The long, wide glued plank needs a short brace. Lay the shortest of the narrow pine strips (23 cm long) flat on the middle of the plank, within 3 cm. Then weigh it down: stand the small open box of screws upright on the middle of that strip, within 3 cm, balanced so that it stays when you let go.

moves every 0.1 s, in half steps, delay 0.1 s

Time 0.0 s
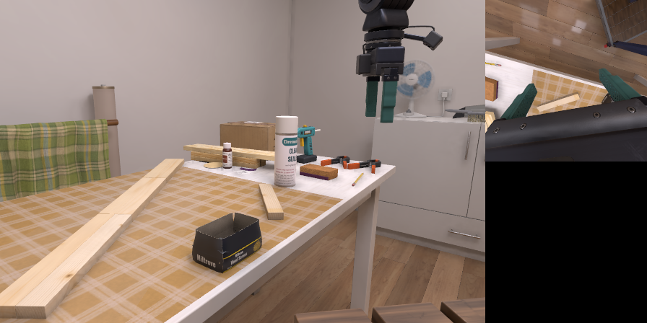C513 R569515413503600502488502401110e597370326

hold
R487504505503508501500
R468512513505520502500
R440524524511538503500
R416536535515554506500
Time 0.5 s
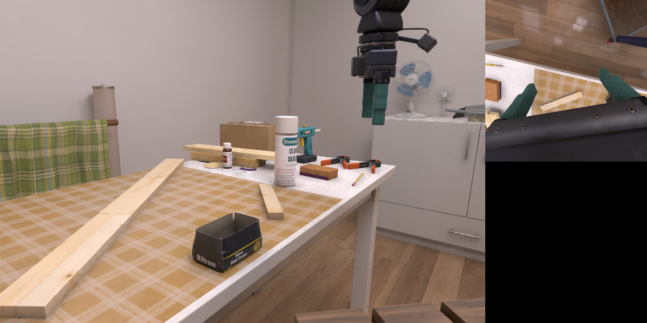C513 R565517415502600504480504402110e596370328

R398542542516564509500
R393544545517570511465
R390546544518572513500
R391550546519572514500
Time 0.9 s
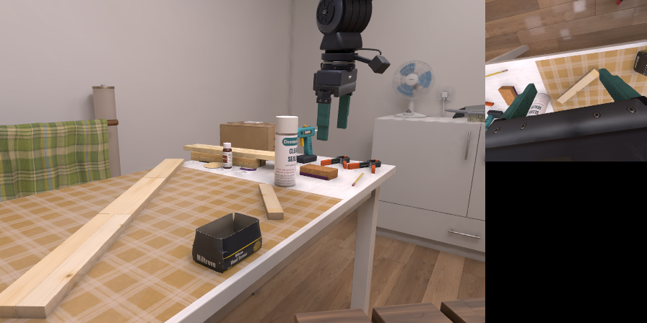C513 R546525423501599514441512420110e584375335

R396556548519570517500
R402562549518570520500
R414570552516568521500
R431580549516566521500
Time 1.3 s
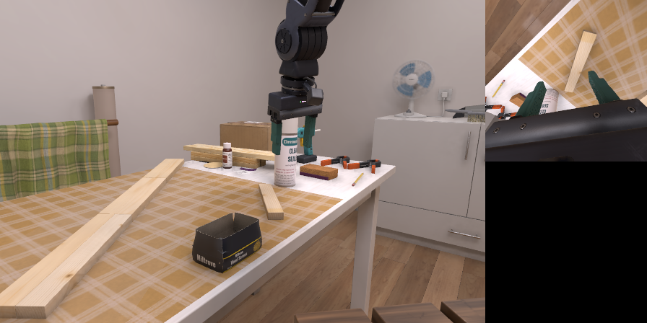C513 R525537433499596527408509462075e558387342

R458578544515556519500
R481564531511542517500
R497540520508524511500
R500520509
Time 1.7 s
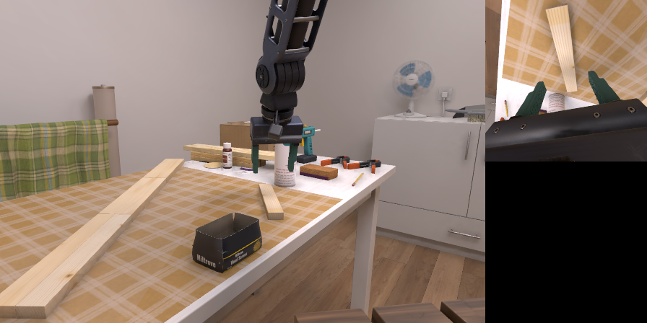C513 R519549439498594534400501490075e546395345

R501506502501504502500
hold
R502498499500500500500
hold
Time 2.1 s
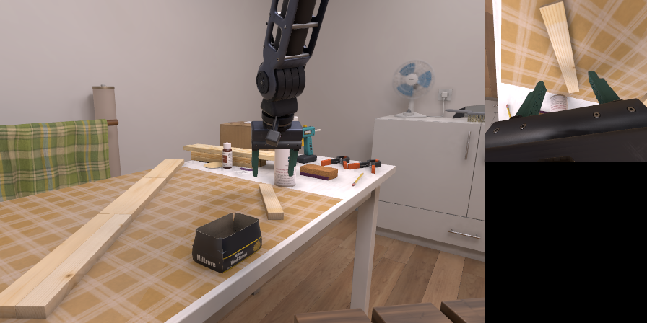C513 R519551440497594535400500493075e544397346

hold
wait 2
R497516504
R496536509
R493558517
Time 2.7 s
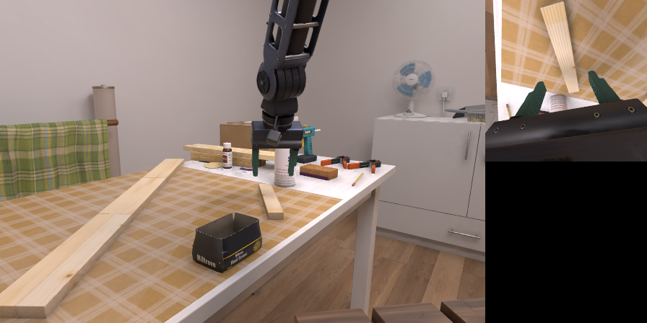C513 R519552440497594535400500493075e543399348

R493564520
R493564520
R498552517
R498536513
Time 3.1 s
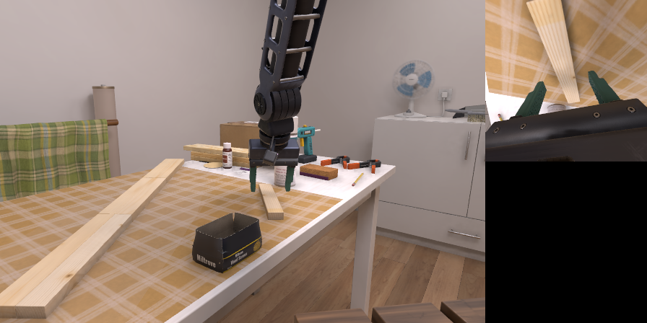C513 R518563443498594535400500493075e540405354

R499524510
hold
R501506502
hold
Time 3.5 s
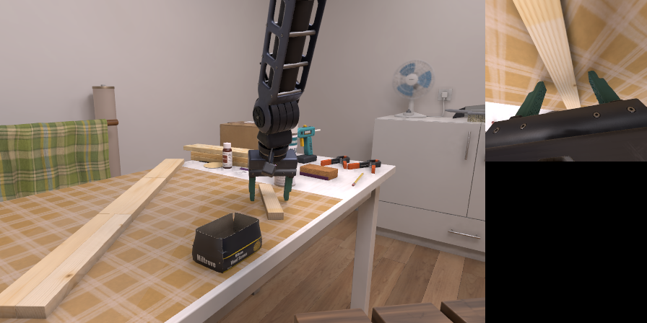C513 R517568445497594535400500493075e538409358

R500500500500500500460
R500500500500500500460
R500500500500500500460
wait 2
R500500500500500500460
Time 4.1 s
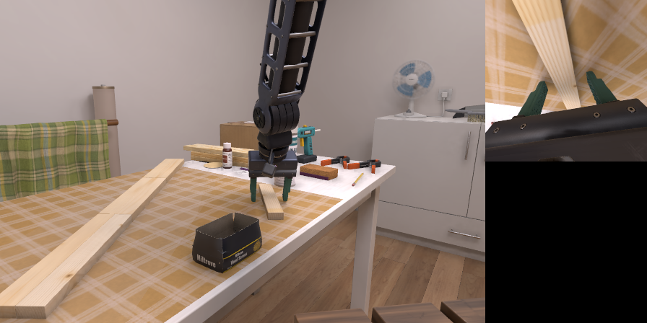C513 R517569445497594535400500493058e538409358

R500500500500500500463
hold
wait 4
R500484500
R500466500
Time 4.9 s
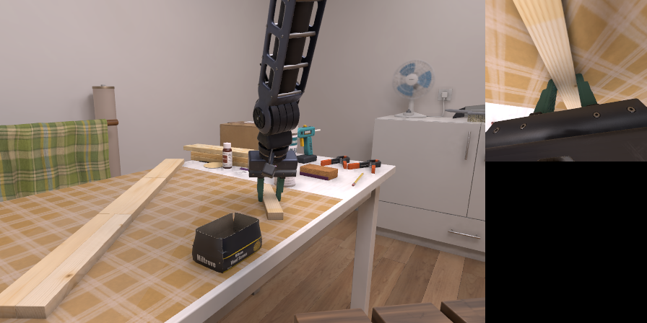C513 R517569446497594535400500493034e538409358

R496442500
R487428501
R460420502
R430426502499502498500
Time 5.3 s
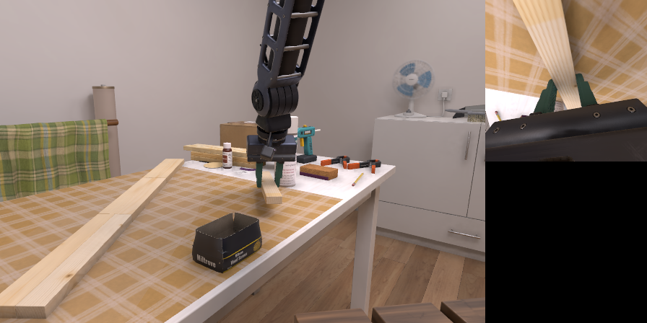C513 R516558446497594535400500493034e541404353

R402448501
R387472502500502500500
R381492504500502500500
R378496503500504500500
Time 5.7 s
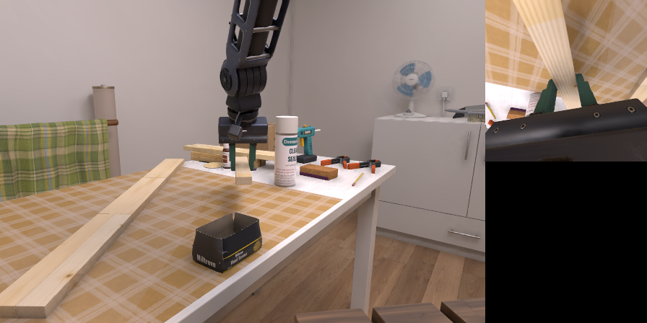C513 R497549446498594534400500494034e534404345

R378500503
R378500503e434552479
R381500504501502502500
R377500501
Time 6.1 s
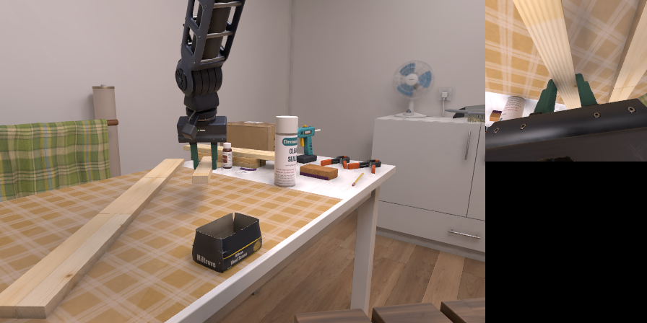C513 R474549447499594534400501496034e522413341

R380500502
R378500503502502499500
R381502504
R383510503500502500500
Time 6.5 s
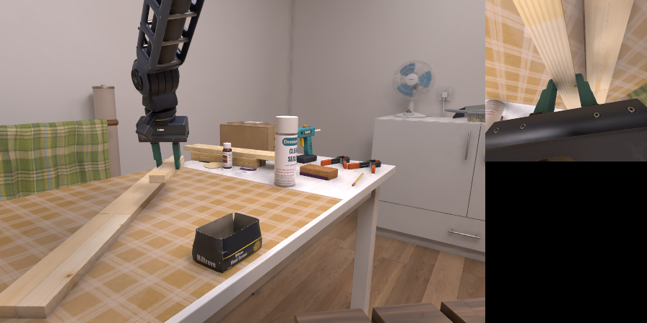C513 R451549447500594535400501498034e511424339

R402524504501502502500
R424536503
R455540502
R481536499
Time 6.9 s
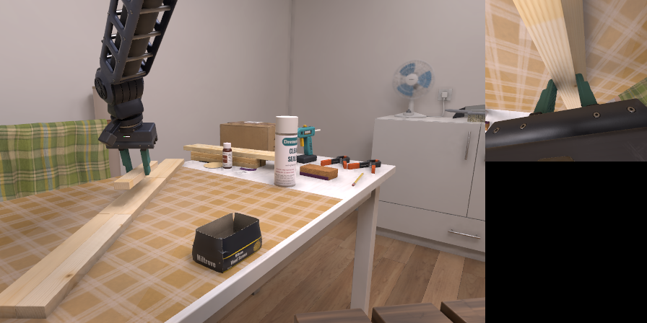C513 R434554447500594535400501499034e502438340

R497522499
R500510500
R500500500
hold
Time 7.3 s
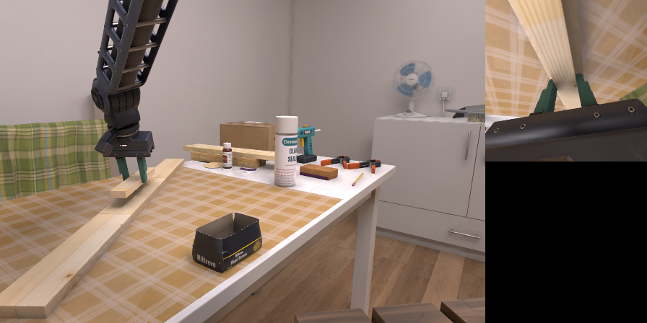C513 R432558447500594535400500499034e500442341

hold
R502510499
R503522501
R503528501
R501522502
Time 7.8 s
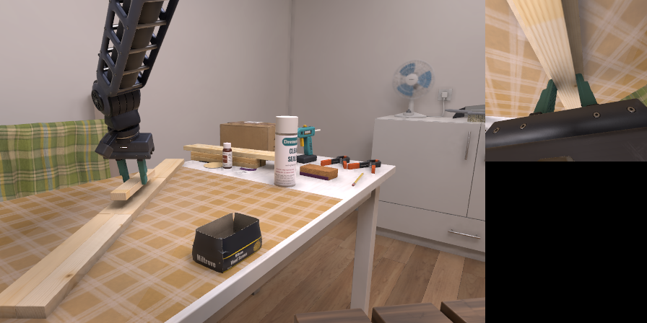C513 R432560447500594535400500499034e500443341

R500518500
R500516500500500500531
R500512500
hold
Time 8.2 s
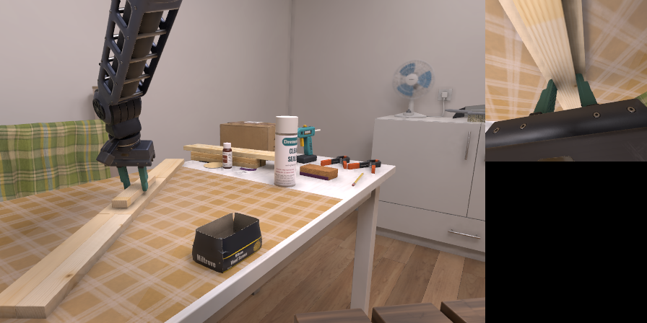C513 R433564448500594535400500499034e499445342

hold
hold
hold
hold
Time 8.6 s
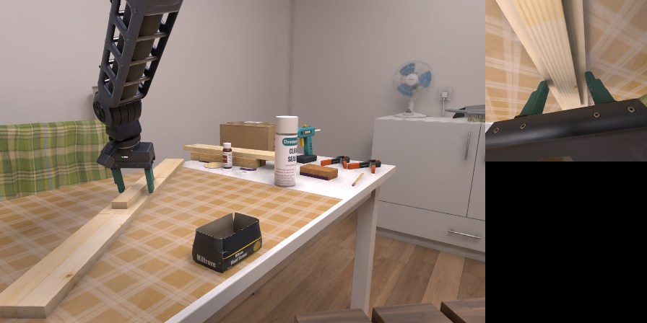C513 R433564448500594535400500499065e499446342

hold
R501478493
R502456483
R505426468500502500500
R511416453498504501540
R524410436498510501540
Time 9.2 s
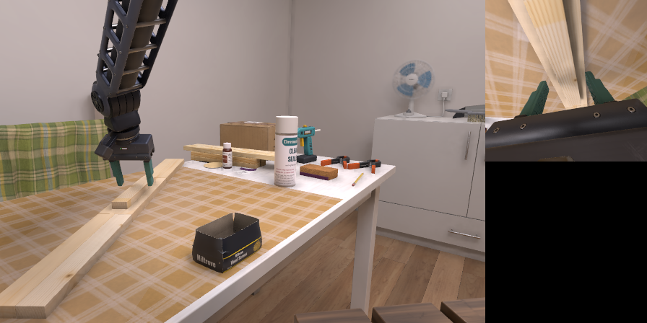C513 R433558445500594535400500499065e500440339

R541422425497516499540
R555438413497520499540
R566456409497522499540
R574474407497524499540
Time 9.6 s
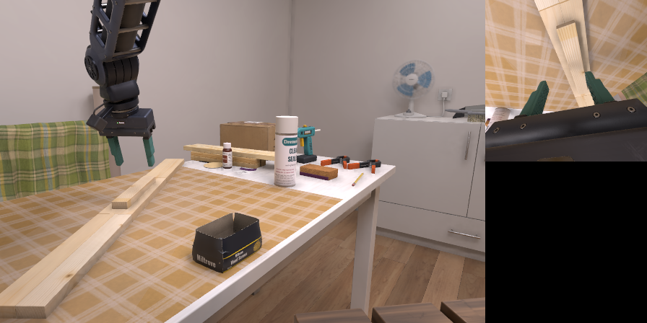C513 R441541429503594534400499509065e506420322

R576486406499524498540e519444414
R579494407499524498524e518450417
R580498404499522498500e522452420
R582500407497522499500e525454425
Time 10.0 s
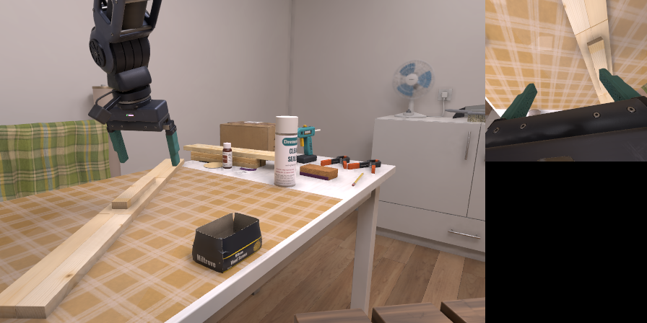C513 R456539411508594532403500525110e511409307

R581500406500522500500e526458427
R582500407499524498500e529460427
R581500406499524498500e530464429
R582504407499524498500
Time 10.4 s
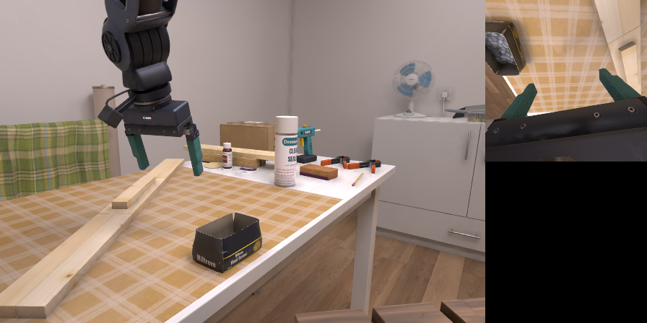C513 R469538395511594531407499537110e515403296

R582508407500522500500
R580518417501522497500
R574526427501520497500
R554536457501516497500
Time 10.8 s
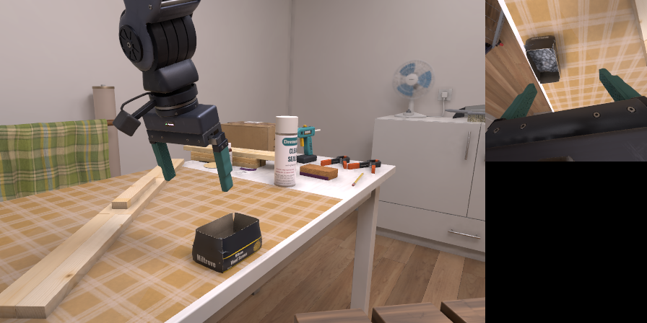C513 R487541377517594528415500552110e520397282

R532536483500512500500
R513526499
hold
R501502502
